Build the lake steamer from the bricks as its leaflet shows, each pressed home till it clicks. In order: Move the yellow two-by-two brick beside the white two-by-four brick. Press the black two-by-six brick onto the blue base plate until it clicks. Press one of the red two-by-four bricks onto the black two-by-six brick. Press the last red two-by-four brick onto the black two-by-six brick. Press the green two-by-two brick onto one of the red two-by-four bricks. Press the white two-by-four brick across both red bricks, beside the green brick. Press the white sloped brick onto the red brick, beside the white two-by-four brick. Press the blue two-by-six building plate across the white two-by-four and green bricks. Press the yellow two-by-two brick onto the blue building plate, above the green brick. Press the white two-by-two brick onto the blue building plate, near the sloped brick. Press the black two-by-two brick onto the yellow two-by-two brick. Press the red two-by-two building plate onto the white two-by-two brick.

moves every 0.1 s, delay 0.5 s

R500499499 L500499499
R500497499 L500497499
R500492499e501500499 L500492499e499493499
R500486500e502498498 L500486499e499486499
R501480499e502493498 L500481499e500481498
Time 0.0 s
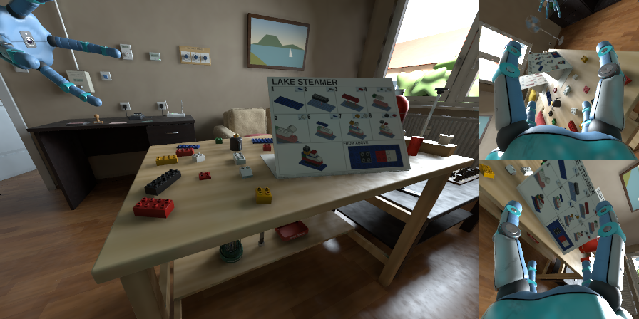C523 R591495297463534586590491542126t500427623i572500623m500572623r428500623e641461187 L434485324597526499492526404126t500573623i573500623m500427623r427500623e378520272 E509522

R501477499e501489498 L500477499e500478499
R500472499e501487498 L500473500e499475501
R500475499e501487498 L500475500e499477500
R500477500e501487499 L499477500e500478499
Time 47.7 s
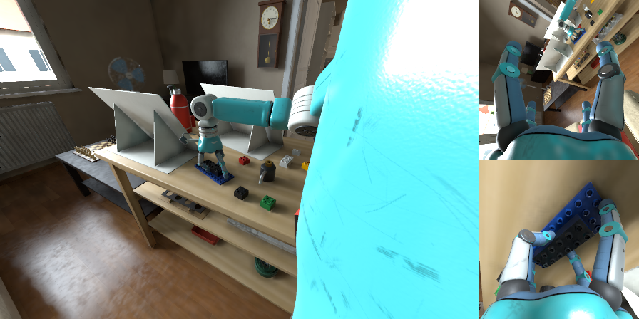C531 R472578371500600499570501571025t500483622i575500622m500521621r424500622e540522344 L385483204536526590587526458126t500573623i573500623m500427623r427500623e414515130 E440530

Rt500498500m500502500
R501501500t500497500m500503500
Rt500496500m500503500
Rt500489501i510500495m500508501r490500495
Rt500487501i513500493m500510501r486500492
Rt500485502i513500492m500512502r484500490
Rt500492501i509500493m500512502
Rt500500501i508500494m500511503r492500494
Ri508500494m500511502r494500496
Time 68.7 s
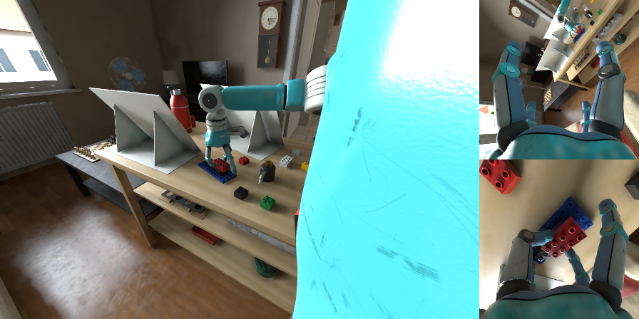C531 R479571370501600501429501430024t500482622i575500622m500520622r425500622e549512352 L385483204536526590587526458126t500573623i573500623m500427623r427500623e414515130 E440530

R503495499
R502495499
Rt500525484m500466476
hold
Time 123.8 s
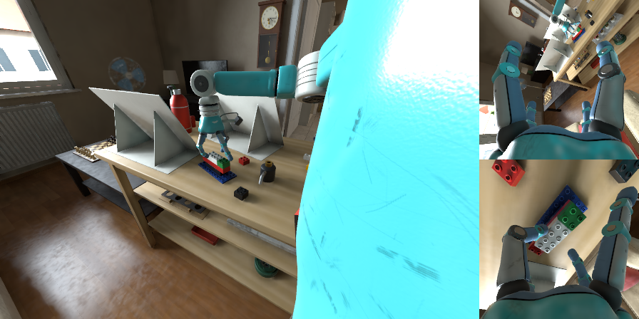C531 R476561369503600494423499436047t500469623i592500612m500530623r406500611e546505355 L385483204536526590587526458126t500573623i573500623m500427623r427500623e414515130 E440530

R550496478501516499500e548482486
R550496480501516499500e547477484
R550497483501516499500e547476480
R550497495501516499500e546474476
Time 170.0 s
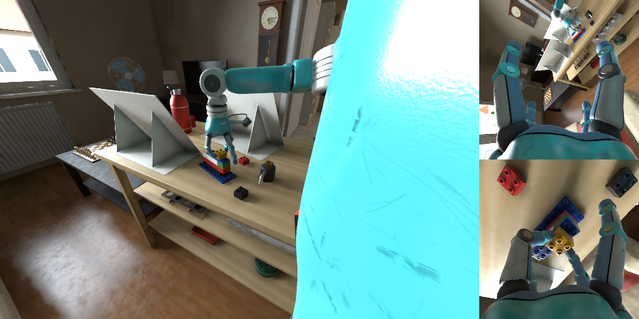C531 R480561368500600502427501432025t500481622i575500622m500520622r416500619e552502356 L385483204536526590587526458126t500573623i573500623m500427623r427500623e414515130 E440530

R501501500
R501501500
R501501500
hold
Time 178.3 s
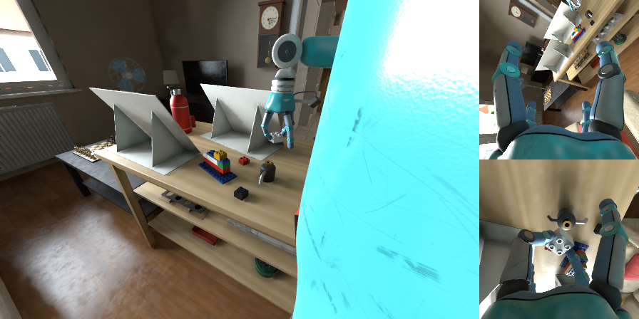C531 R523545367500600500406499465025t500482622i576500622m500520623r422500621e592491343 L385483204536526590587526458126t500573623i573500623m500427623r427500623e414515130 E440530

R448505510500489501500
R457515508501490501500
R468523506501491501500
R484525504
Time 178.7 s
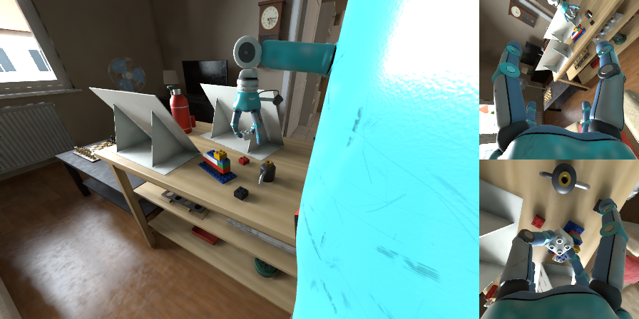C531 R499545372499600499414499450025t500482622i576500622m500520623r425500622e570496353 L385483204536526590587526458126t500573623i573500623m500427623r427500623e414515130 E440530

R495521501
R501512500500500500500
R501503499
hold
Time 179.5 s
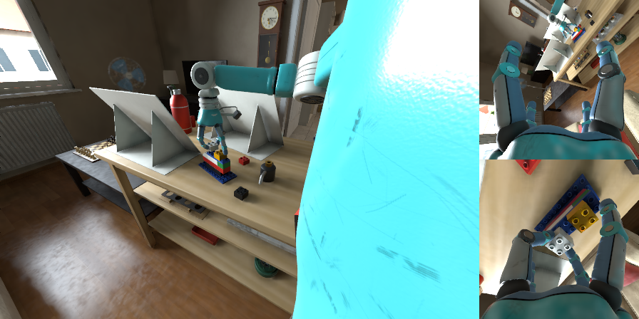C531 R473558377499600499426498433025t500482622i576500622m500520623r425500622e543506355 L385483204536526590587526458126t500573623i573500623m500427623r427500623e414515130 E440530

R500502499
R501502500
R501502500
hold
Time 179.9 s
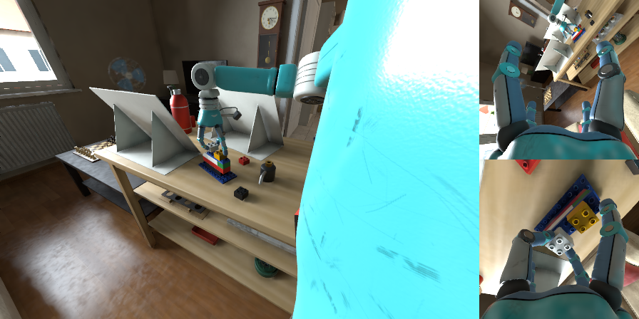C531 R473558377498600499427498432025t500482622i576500622m500520623r425500622e543506355 L385483204536526590587526458126t500573623i573500623m500427623r427500623e414515130 E440530

hold
hold
R500500500
R499500500
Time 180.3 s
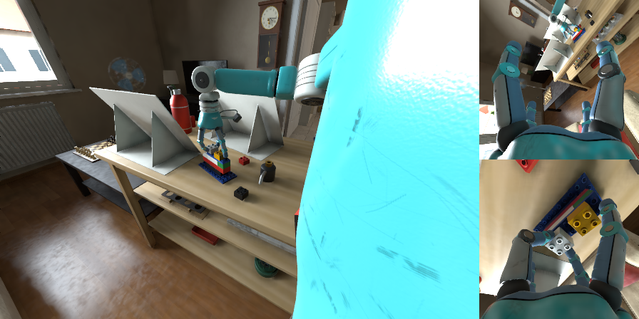C531 R473560377498600500427498432025t500482622i576500622m500520623r425500622e543507354 L385483204536526590587526458126t500573623i573500623m500427623r427500623e414515130 E440530

R500500499
hold
R502499499
R503499500
R501500501
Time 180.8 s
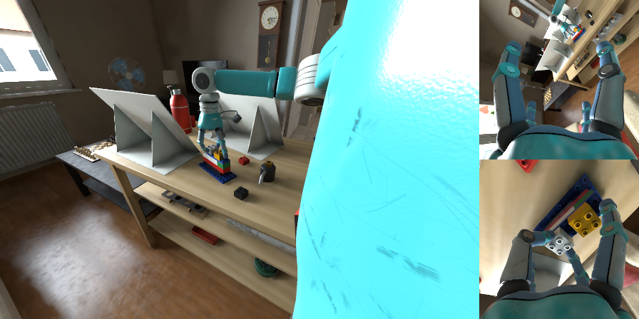C531 R473560377498600500427498432025t500482622i576500622m500520623r425500622e543507354 L385483204536526590587526458126t500573623i573500623m500427623r427500623e414515130 E440530

hold
R500503500
R500506499
R500511499
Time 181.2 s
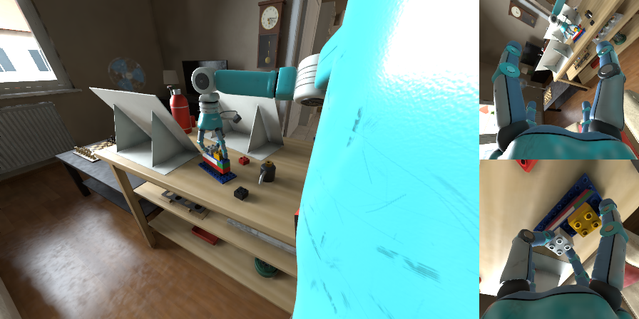C531 R473560377498600500427498432025t500482622i576500622m500520623r425500622e543507354 L385483204536526590587526458126t500573623i573500623m500427623r427500623e414515130 E440530

R500515499500499500500
hold
hold
R500506499m500464475
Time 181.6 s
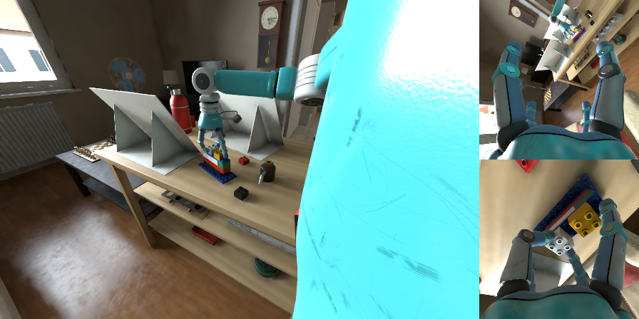C531 R473561377498600500427498432025t500482622i576500622m500520623r425500622e543507354 L385483204536526590587526458126t500573623i573500623m500427623r427500623e414515130 E440530

R501501499
R500501500
R500501499
hold
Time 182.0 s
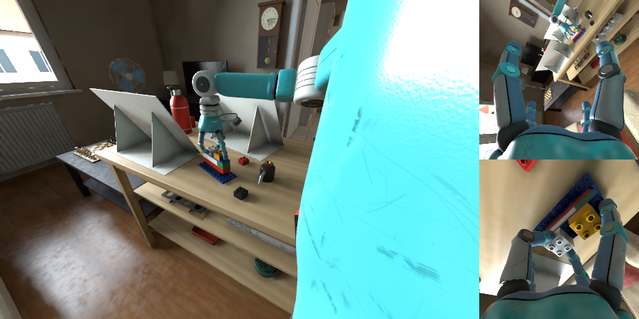C531 R472562378497600501427498431024t500482622i576500622m500520622r425500622e543508355 L385483203536526590587527458126t500573623i573500623m500427623r427500623e414515130 E440530

hold
Rt500514493m500480490
R500500499t500500499m500499500
Rt500498500m500501500
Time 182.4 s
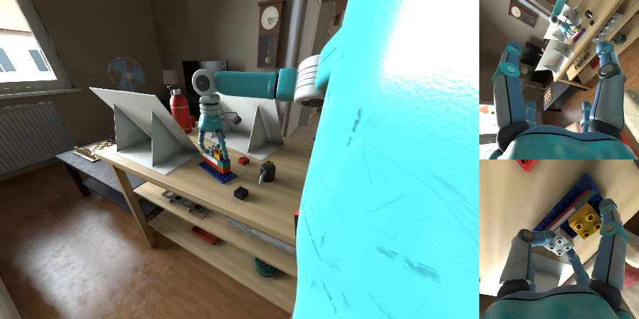C531 R473562377498600500427498431024t500482622i576500622m500520622r425500622e543507354 L385483204536526590587526458126t500573623i573500623m500427623r427500623e414515130 E440530

R501499500t500498500m500502500
R501499500t500497500m500503500
Rt500492500i506500497m500508500r494500497
Rt500492500i512500494m500509500r487500493
Ri514500492m500507500r486500492
R500497499t500497501i511500493r489500493
R500488499i506500495r491500493
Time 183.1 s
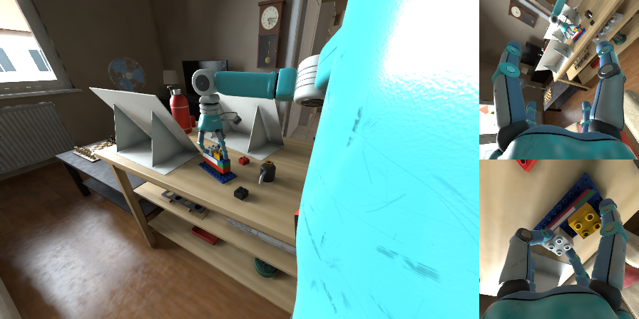C531 R473561377498600500427498431029t500479622i576500622m500522623r425500622e543507354 L385483204536526590587526458126t500573623i573500623m500427623r427500623e414515130 E440530

R502476498i505500496r493500495
R509468488500499500500i505500496
R517466476500497500500r496500497
R525476466500495499500
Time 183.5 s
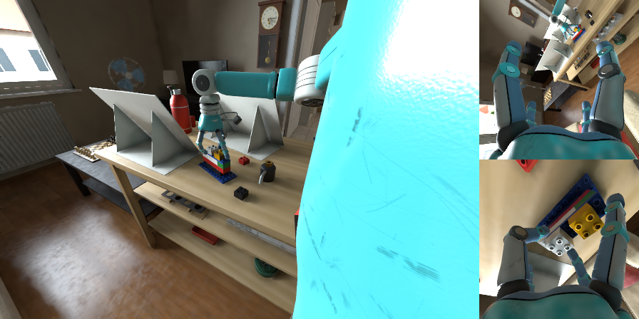C531 R473562377498600500427498431045t500471622i586500617m500530623r415500617e543507354 L385483204536526590587526458126t500573623i573500623m500427623r427500623e414515130 E440530

R530487459499495499500i503500497
R532496456499495499500i503500497
R532500456500495499500i503500497
R531510458500495499500i505500496e530503490
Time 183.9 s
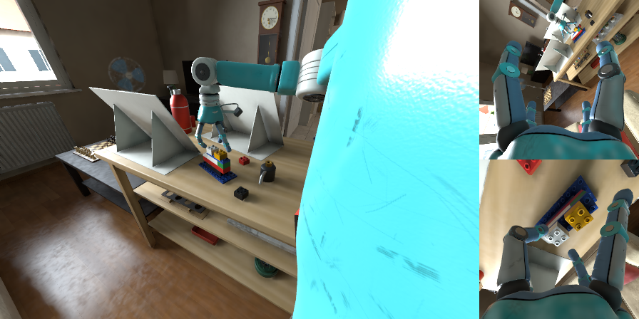C531 R474553375498600500428498431047t500470623i590500614m500531623r406500610e546504355 L385483204536526590587526458126t500573623i573500623m500427623r427500623e414515130 E440530

R528521462499495499500
R519533473499495500500
R511540486500496500500
R505536494
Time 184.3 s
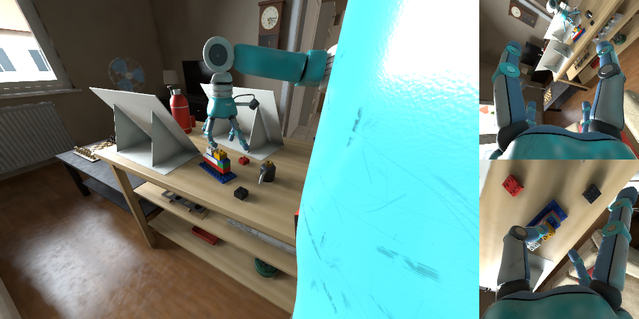C531 R487547358499600500433499426047t500470623i592500613m500531623r404500609e560501355 L385483204536526590587526458126t500573623i573500623m500427623r427500623e414515130 E440530

R502526498
R501514500
hold
R500499500500499500500
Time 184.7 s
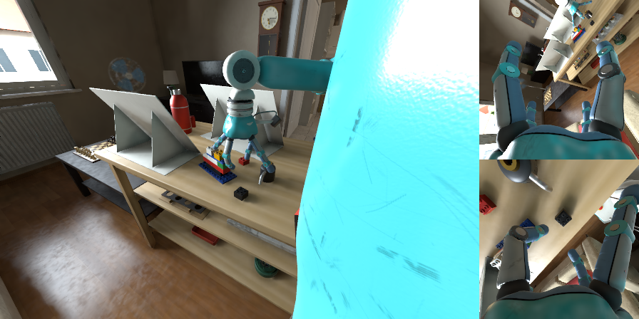C531 R499558342500600500439500421047t500470623i595500610m500531623r404500609e572505349 L385483204536526590587526458126t500573623i573500623m500427623r427500623e414515130 E440530

hold
hold
R499506499500501500500
R497513499
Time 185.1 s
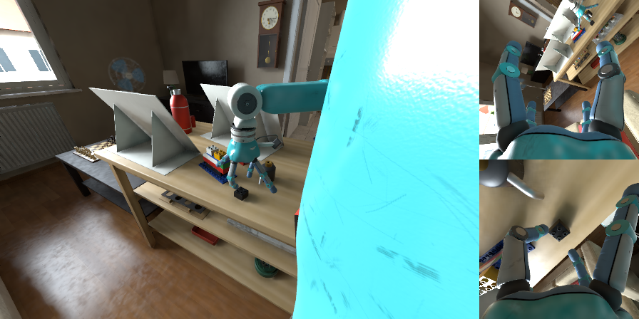C531 R499568341500600500440500420047t500470623i596500609m500531623r404500609e572509347 L385483204536526590587526458126t500573623i573500623m500427623r427500623e414515130 E440530

R497517499500501500500
R499517499
R500514500
R501510500
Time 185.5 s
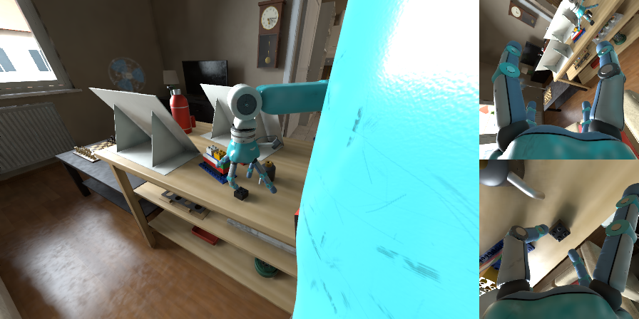C531 R499569341500600500440500420047t500470623i596500609m500531623r404500609e572509347 L385483204536526590587526458126t500573623i573500623m500427623r427500623e414515130 E440530

R501505500
hold
hold
hold
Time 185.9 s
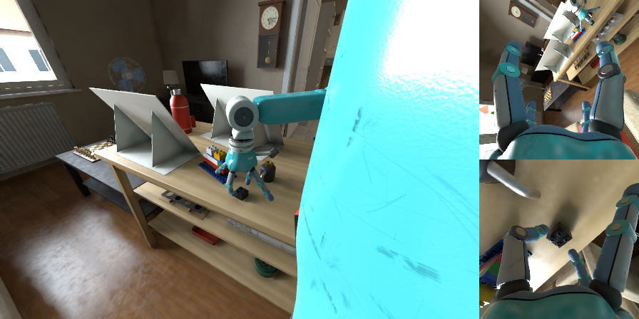C531 R498575341500600500439500420047t500470623i596500609m500531623r404500609e570513346 L385483204536526590587526458126t500573623i573500623m500427623r427500623e414515130 E440530

Rt500509500m500493500
Rt500512500m500489500
Rt500512500m500489501
Rt500506500m500489500
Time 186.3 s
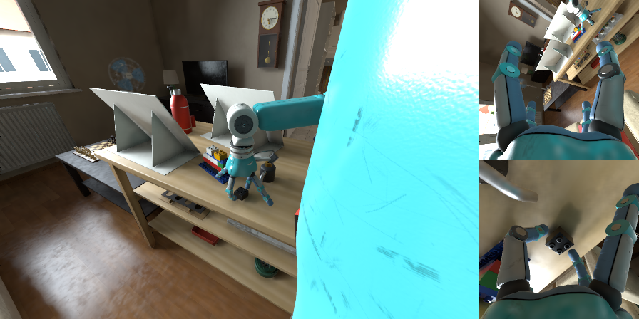C531 R498579341500600500439500420047t500470623i596500609m500531623r404500609e570514345 L385483204536526590587526458126t500573623i573500623m500427623r427500623e414515130 E440530

Rt500501500m500499500
Rt500511494i499500501m500485492r502500502
Rt500520488i497500503m500473483r505500504
Rt500523486i494500505m500469480
Rt500524484i493500505m500467477r505500504
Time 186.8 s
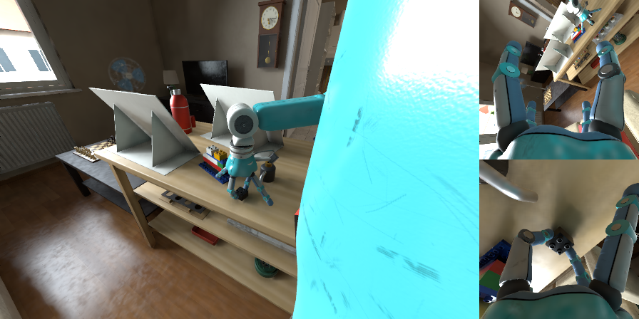C531 R498578341500600500439500420029t500480624i596500609m500523624r404500609e570514345 L385483204536526590587526458126t500573623i573500623m500427623r427500623e414515130 E440530

Rt500525484i494500505m500465476r505500504
Ri495500504m500465475r505500504
Ri494500504r506500504
Ri496500503r506500504
R500493499
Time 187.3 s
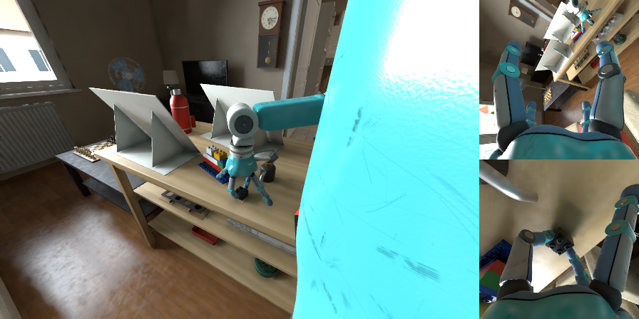C531 R498578341500600500439500420025t500482623i593500611m500521623r408500612e570514345 L385483204536526590587526458126t500573623i573500623m500427623r427500623e414515130 E440530

R500481499i498500501r505500503
R499468502500501500500i499500500
R498457505500502500500e499485509
R493454511500503501500i498500501r503500501
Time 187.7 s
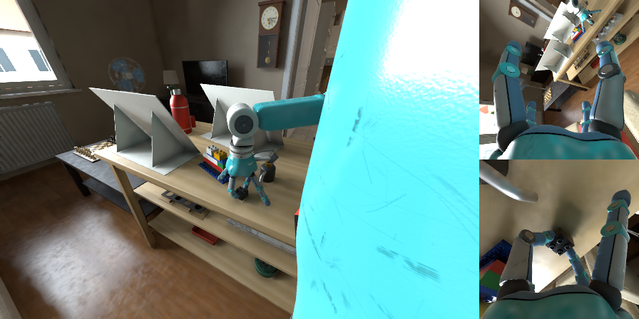C531 R498578341500600500439500420025t500483622i587500616m500521622r413500616e570514345 L385483204536526590587526458126t500573623i573500623m500427623r427500623e414515130 E440530

R487457520499505501500i496500502
R481465531499506501500
R476476539499506501500i496500502r503500501
R475486541500506501500i496500502
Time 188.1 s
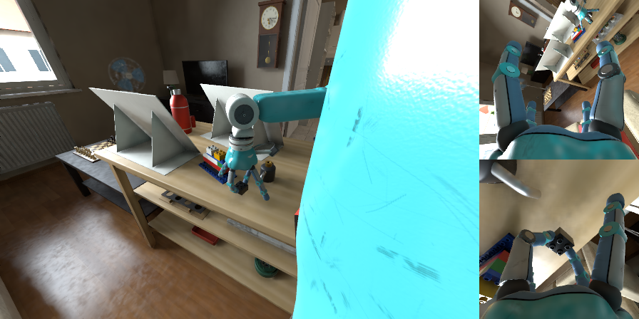C531 R498571341500600500439500421025t500483622i583500619m500521622r418500619e570510347 L385483204536526590587526458126t500573623i573500623m500427623r427500623e414515130 E440530

R477493539500505501500
R482500531500504501500
R489509519500503501500
R495511509
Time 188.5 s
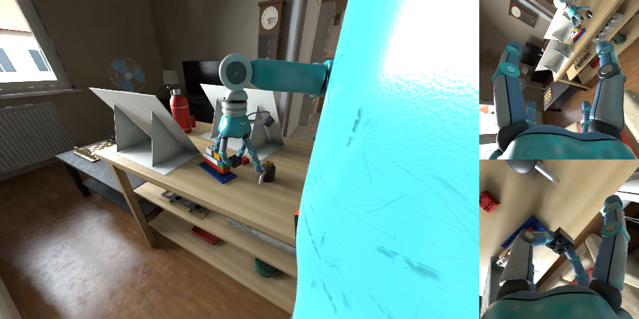C531 R493553350498600499434498425025t500483622i580500620m500521622r422500620e566504352 L385483204536526590587526458126t500573623i573500623m500427623r427500623e414515130 E440530

R499505502501501500500
hold
hold
R501499500
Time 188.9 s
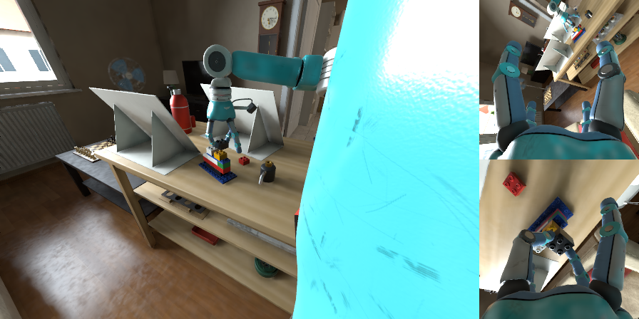C531 R482551367497600498428497431025t500483622i577500622m500521622r424500621e554504355 L385483204536526590587526458126t500573623i573500623m500427623r427500623e414515130 E440530

R501500500
R502502500500499499500
R502503500
R501503500500500499500
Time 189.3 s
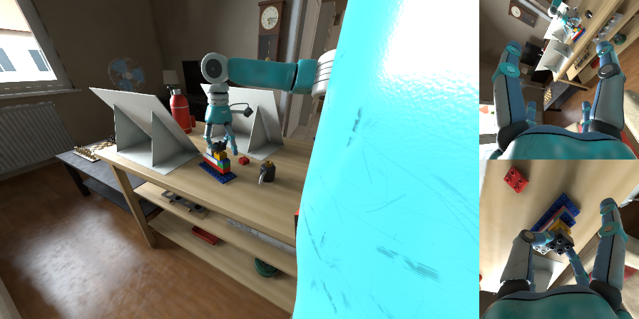C531 R481553368497600499427497432025t500483622i577500622m500521622r424500621e554504355 L385483204536526590587526458126t500573623i573500623m500427623r427500623e414515130 E440530

R501503500
R500502500
R500501499
R500500499
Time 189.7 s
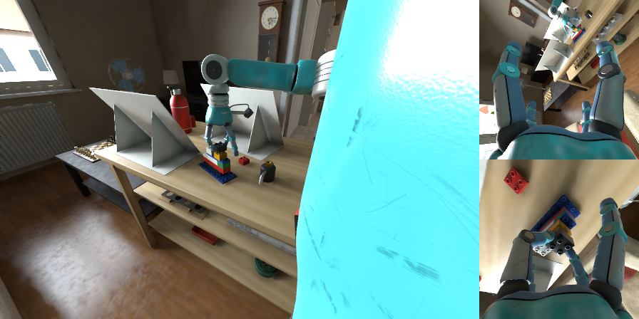C531 R481554368498600499428498431025t500483622i577500622m500521622r424500621e554505354 L385483204536526590587526458126t500573623i573500623m500427623r427500623e414515130 E440530

hold
hold
R499500500
hold
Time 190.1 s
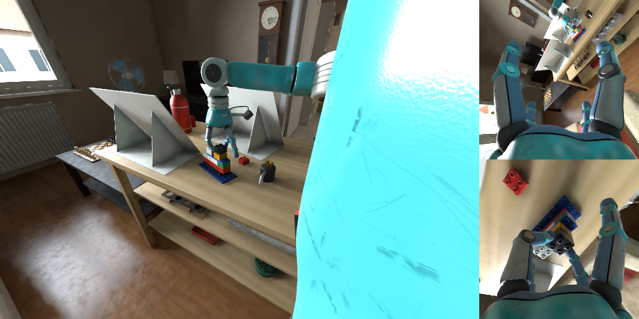C531 R481556368499600499427498431025t500483622i577500622m500521622r424500621e553505354 L385483204536526590587526458126t500573623i573500623m500427623r427500623e414515130 E440530

R500500499
R501500499
R502500499
R502500500
hold
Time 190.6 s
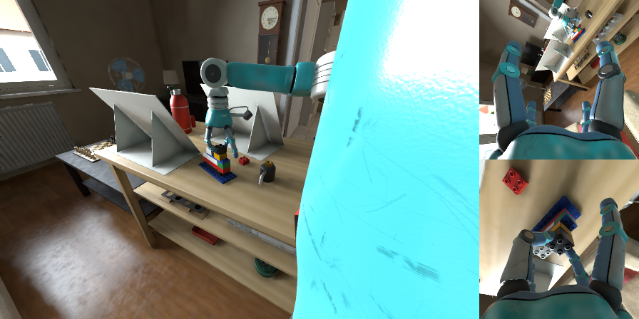C531 R481556369499600499427498431025t500483622i577500622m500521622r424500621e553505354 L385483204536526590587526458126t500573623i573500623m500427623r427500623e414515130 E440530

R500500501
R500503501t500524485i499500500m500464474r501500501
R501507500
R501511499
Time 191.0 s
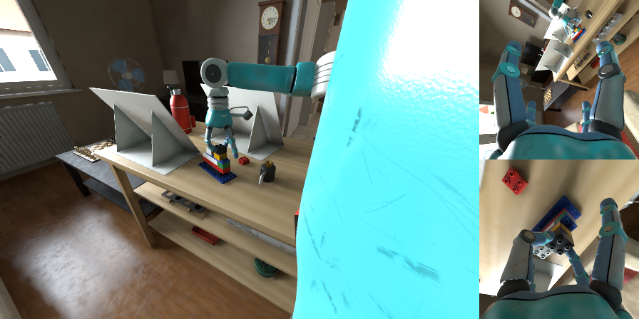C531 R481556368498600499427498431025t500483622i577500622m500521622r424500621e553505354 L385483204536526590587526458126t500573623i573500623m500427623r427500623e414515130 E440530

R501514499
R501513500t500525484m500465476
R501511500
R502506500
R502501500
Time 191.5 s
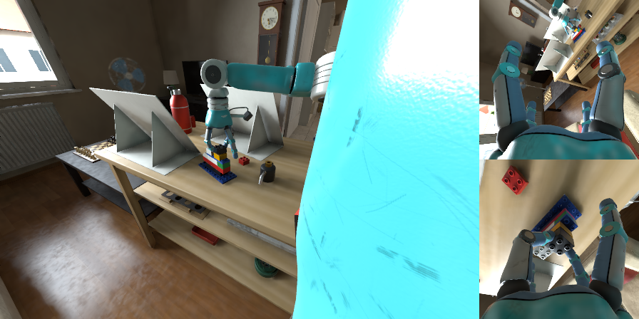C531 R481556369498600499427498431025t500483622i576500622m500521622r424500622e553506354 L385483204536526590587526458126t500573623i573500623m500427623r427500623e414515130 E440530

R501500500
hold
hold
Rt500514493m500481491
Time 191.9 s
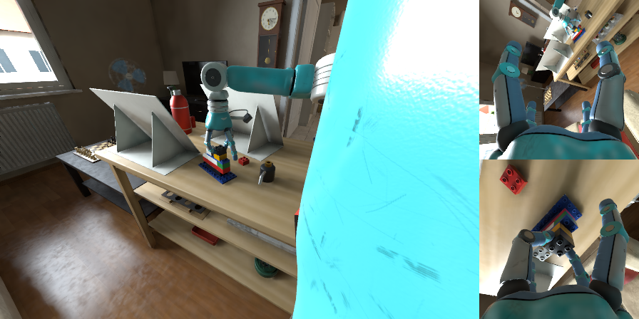C531 R481557369498600499427498431024t500482622i576500622m500520621r425500622e553506354 L385483204536526590587527458126t500573623i573500623m500427623r427500623e414515130 E440530

Rt500499500m500499500
R501500500t500498500m500501500
Rt500497500m500502500
Rt500497500m500503500
Rt500491500i506500497m500507500r494500497
R501499500i511500494m500509501r488500494
Ri512500493m500506501r488500493
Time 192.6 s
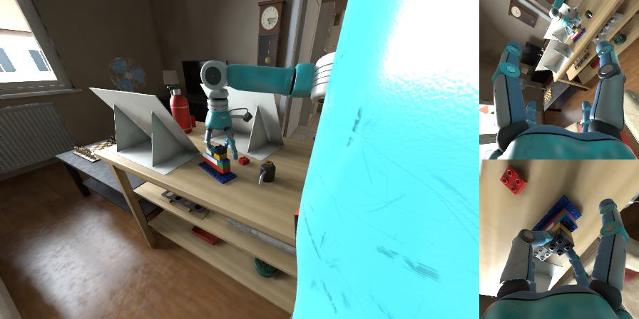C531 R481557368498600499427498431026t500481622i576500622m500521622r425500622e553506354 L385483204536526590587526458126t500573623i573500623m500427623r427500623e414515130 E440530

Ri511500493r489500493
Rt500498500i510500493
Rr494500496
Ri506500496r495500496
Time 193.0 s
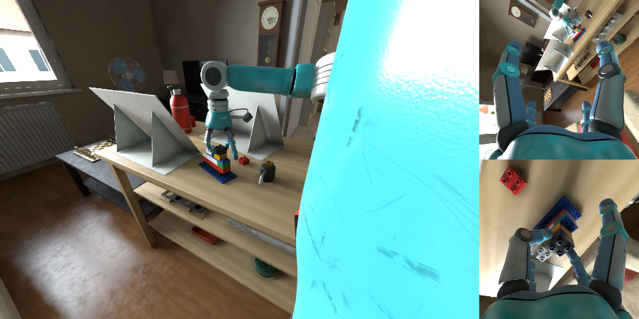C531 R481557368499600499427498431034t500477623i576500621m500525622r424500622e553506354 L385483204536526590587526458126t500573623i573500623m500427623r427500623e414515130 E440530

Ri504500497
Rr495500496
Ri501500499r495500496
hold
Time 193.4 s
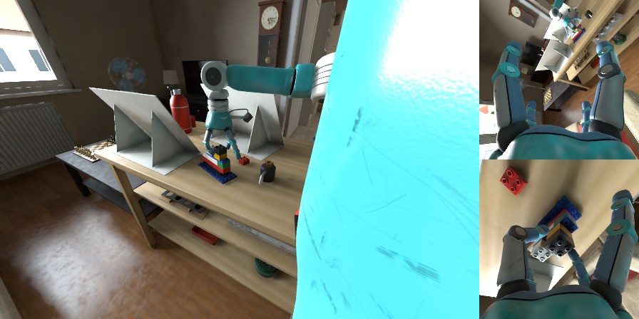C531 R481557368499600499427498431047t500470623i589500614m500531623r413500616e553506354 L385483204536526590587526458126t500573623i573500623m500427623r427500623e414515130 E440530

hold
Rt500498501m500502501
Rt500488504m500512503
Rt500473504m500527503
